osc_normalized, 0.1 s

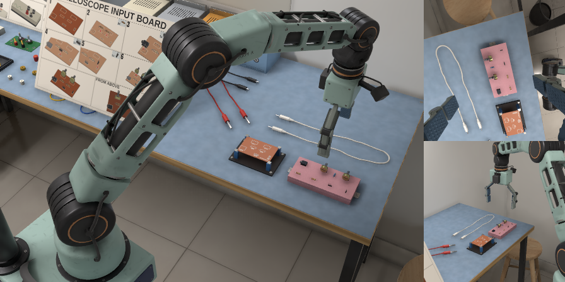R 557 -260 927, 0 -1 -100, -99 -14 0, 138. Base. Camera -314 -563 1752, 58 43 -69, 60 -80 -1

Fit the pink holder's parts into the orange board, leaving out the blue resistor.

[-0.024, 0.030, -0.026, 0.002, 0.002, 0.005, -0.42, 0.000, 0.000, 0.000]
